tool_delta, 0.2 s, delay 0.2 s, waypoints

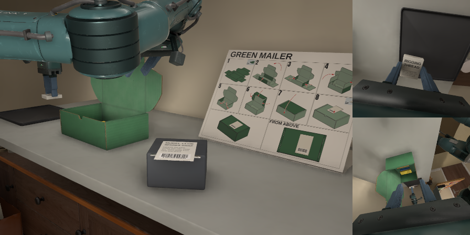R -94 74 809, -52 70 49, -69 -1 -73, 44. L -477 202 1261, 2 100 0, -67 1 74, 48. Base. Camera 1159, 0 23 97, 100 0 0

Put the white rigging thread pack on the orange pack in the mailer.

R500500500 L510374474501500504488 B500500500
